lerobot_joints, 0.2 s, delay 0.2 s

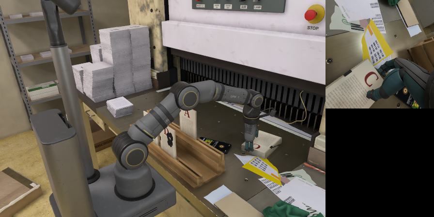R joints 6 49 -5 62 4 70 151, 603 -88 923, 56 18 -81, -77 -25 -59, 55, tips 12 5 105, 18 73 105, 4 73 105. Torso joints 548. Base. Camera -235 -703 1565, 48 77 -42, 83 -55 -6
{"j1.pos": 6.4, "j2.pos": 49.0, "j3.pos": -5.1, "j4.pos": 61.9, "j5.pos": 3.6, "j6.pos": 69.9, "j7.pos": 150.7, "grip.pos": 68, "thumb_x.pos": 12.2, "thumb_y.pos": 5.4, "thumb_z.pos": 104.6, "index_x.pos": 17.9, "index_y.pos": 72.8, "index_z.pos": 105.3, "middle_x.pos": 3.6, "middle_y.pos": 72.7, "middle_z.pos": 104.9, "t1.pos": 548.2, "forward.pos": 0.0, "left.pos": 0.0, "turn_left.pos": 0.0}

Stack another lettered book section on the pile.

{"j1.pos": 0.2, "j2.pos": 36.7, "j3.pos": -7.1, "j4.pos": 74.5, "j5.pos": -4.0, "j6.pos": 68.2, "j7.pos": 148.1, "grip.pos": 41, "thumb_x.pos": 12.3, "thumb_y.pos": 17.6, "thumb_z.pos": 104.6, "index_x.pos": 17.4, "index_y.pos": 60.2, "index_z.pos": 105.3, "middle_x.pos": 3.6, "middle_y.pos": 60.1, "middle_z.pos": 104.9, "t1.pos": 548.2, "forward.pos": 0.1, "left.pos": 0.0, "turn_left.pos": 0.0}
